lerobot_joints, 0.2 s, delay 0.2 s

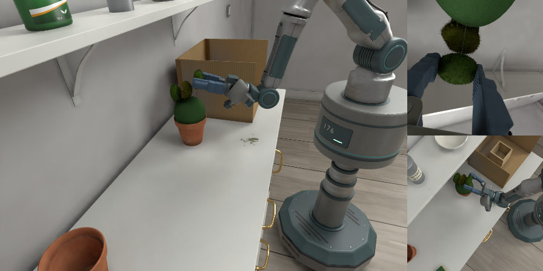R joints 9 44 120 16 -89 -4, 699 -170 262, 88 -41 25, 42 91 2, 66. Torso joints 237. Camera 994 545 563, -33 -76 -56, -90 43 -6
{"j1.pos": 8.6, "j2.pos": 43.7, "j3.pos": 119.8, "j4.pos": 16.1, "j5.pos": -88.8, "j6.pos": -3.6, "grip.pos": 74, "t1.pos": 236.9}

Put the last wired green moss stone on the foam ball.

{"j1.pos": 8.7, "j2.pos": 44.2, "j3.pos": 119.5, "j4.pos": 16.0, "j5.pos": -89.1, "j6.pos": -3.5, "grip.pos": 63, "t1.pos": 236.9}
